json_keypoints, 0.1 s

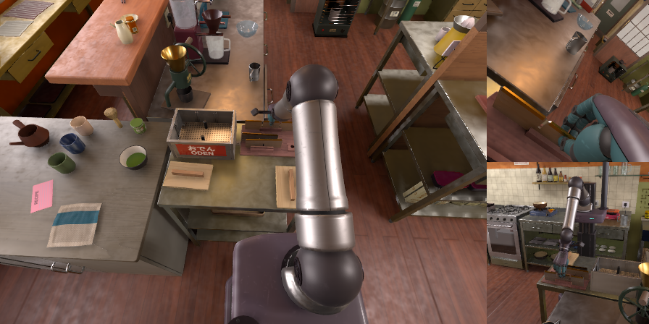R 721 29 54, 5 0 -100, 100 0 5, 0, tips 16 42 123, 22 56 122, 4 56 125, -10 40 66, -21 39 59. Camera 13 155 850, 53 0 -85, 1 -100 0
{"arm": {"points": [715.1, 28.8, 174.1, 710.8, 28.8, 53.8, 730.8, 28.7, 54.7], "thumb": [16.4, 42.4, 123.3], "index": [21.8, 56.1, 122.4], "middle": [4.0, 55.7, 125.0], "ring": [-10.0, 40.1, 66.2], "little": [-21.2, 39.2, 59.5]}}

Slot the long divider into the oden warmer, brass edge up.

{"arm": {"points": [715.3, 28.7, 174.5, 711.1, 28.8, 54.2, 731.1, 28.7, 55.2], "thumb": [16.4, 57.1, 116.4], "index": [21.2, 49.6, 119.6], "middle": [4.3, 52.2, 123.3], "ring": [-10.0, 40.3, 65.7], "little": [-20.5, 39.3, 59.0]}}
